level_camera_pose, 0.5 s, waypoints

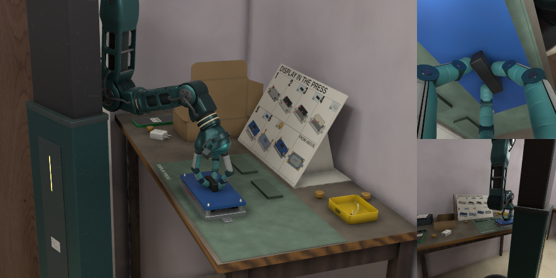R 24 672 1533, 1 100 5, -76 -2 65, 31, tips 0 -28 153, 14 8 152, -24 14 153. Base. Camera 731, 1 34 94, 100 -2 0
R506668633501600505424498565031t500500500i500500500m500500500 B500500500

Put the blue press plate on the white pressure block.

R506668633501600505424498565037t500496500i502501500m497502500
